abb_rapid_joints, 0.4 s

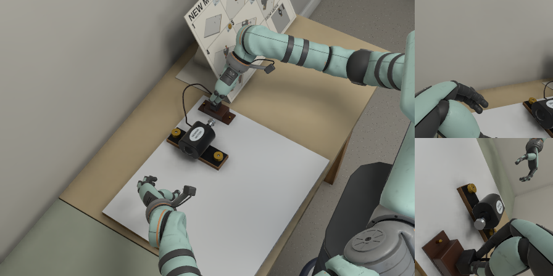R joints 44 32 -17 77 92 -85 -47, 593 -186 78, 32 -2 -95, 10 100 1, 1, tips 12 30 104, 13 50 106, 5 37 62. L joints 58 68 -63 102 77 -24 71, 556 158 153, -1 -72 -70, -100 2 0, 50, tips 13 -8 104, 18 -70 105, 4 -71 105. Torso joints 224. Base. Camera 142 731 1336, 27 -51 -82, -88 -47 0
T_ROB_R: MoveAbsJ [44.2,32.0,-17.0,76.9,91.7,-84.9,-47.3], vmax, fine, tool0;
T_ROB_R: g_MoveTo 1.2;
T_ROB_R: Set_thumb [11.7,29.8,104.3];
T_ROB_R: Set_index [13.0,50.1,105.6];
T_ROB_R: Set_middle [5.1,36.9,62.1];
T_ROB_L: MoveAbsJ [57.5,67.6,-63.1,101.8,77.3,-23.6,71.1], vmax, fine, tool0;
T_ROB_L: g_MoveTo 50.3;
T_ROB_L: Set_thumb [12.8,-7.8,104.4];
T_ROB_L: Set_index [17.9,-70.5,105.2];
T_ROB_L: Set_middle [3.6,-70.9,105.1];
Set_torso [223.5];
Set_base [0.0,0.0,0.0];

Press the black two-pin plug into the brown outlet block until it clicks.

T_ROB_R: MoveAbsJ [44.2,31.5,-17.1,75.3,91.2,-84.6,-48.4], vmax, fine, tool0;
T_ROB_R: g_MoveTo 1.6;
T_ROB_R: Set_thumb [12.9,28.7,104.2];
T_ROB_R: Set_index [13.1,49.4,106.1];
T_ROB_R: Set_middle [5.2,36.8,61.4];
T_ROB_L: MoveAbsJ [57.8,67.5,-63.2,101.6,77.7,-23.8,71.0], vmax, fine, tool0;
T_ROB_L: g_MoveTo 50.6;
T_ROB_L: Set_thumb [13.0,-8.1,104.1];
T_ROB_L: Set_index [18.0,-70.8,105.1];
T_ROB_L: Set_middle [3.7,-71.0,105.1];
Set_base [0.1,0.1,0.0];
